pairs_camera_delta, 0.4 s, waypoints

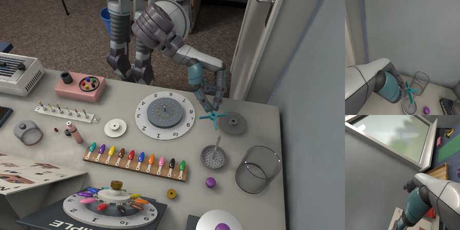R -652 -310 614, 26 75 -61, -96 29 -5, 119, tips 21 -14 152, 30 130 154, 6 130 155. L 104 -28 631, 16 97 20, -97 19 -13, 0, tips 24 -48 153, 25 -68 154, 9 -56 80. Base. Camera 670, 0 -59 -81

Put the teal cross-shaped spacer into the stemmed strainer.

R: position x=+0 y=+0 z=+0 | L: position x=+15 y=+29 z=-17 grip=+1 thumb thumb_x=+0 thumb_y=-3 thumb_z=-1 index index_x=+0 index_y=+3 index_z=-1 middle middle_x=+0 middle_y=+0 middle_z=-1 | base forward=+0 left=+0 turn_left=+0.0
